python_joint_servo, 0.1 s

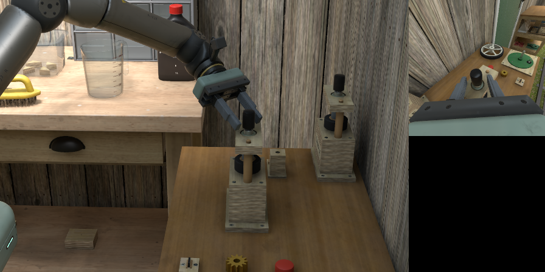R joints -51 43 -14 77 -54 74 -66, 616 268 218, 55 -67 -50, -78 -63 0, 46. Torso joints 466. Camera 579 -954 748, -4 91 -42, 100 4 -1
arm.servo_j([-0.892, 0.753, -0.244, 1.337, -0.937, 1.286, -1.157])
arm.gripper.move(0.046)
torso.move(0.466)

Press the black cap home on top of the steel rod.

arm.servo_j([-0.891, 0.750, -0.243, 1.336, -0.935, 1.286, -1.159])
arm.gripper.move(0.048)
